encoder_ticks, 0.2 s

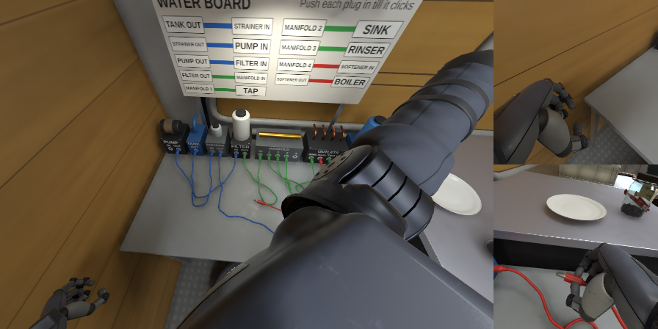R joints 19 102 -113 113 24 -59 -132, -30 -655 85, 13 -46 -88, -89 -44 9, 2, tips 17 34 106, 18 58 108, 7 45 62, -10 43 56, -22 41 51. L joints -32 37 5 139 23 -56 59, 368 242 152, 18 -46 -87, -93 -36 0, 14, tips 17 -27 106, 17 -67 108, 7 -43 75, -10 -40 66, -22 -39 59. Torso joints 801. Base. Head -43 54. Camera 103 -50 703, 43 -40 -81, -68 -73 0
2262,3208,766,3332,2316,1382,546,2,17,34,106,18,58,108,7,45,62,-10,43,56,-22,41,51,1683,2472,2104,3633,2314,1407,2719,14,17,-27,106,17,-67,108,7,-43,75,-10,-40,66,-22,-39,59,801,0,0,2048,1557,2666

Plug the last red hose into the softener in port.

2253,3177,795,3258,2262,1386,466,0,19,44,100,21,45,101,7,45,63,-11,42,56,-21,41,51,1683,2472,2104,3634,2314,1406,2719,14,17,-27,106,17,-66,108,7,-43,75,-10,-40,66,-21,-39,59,801,0,0,2048,1559,2666
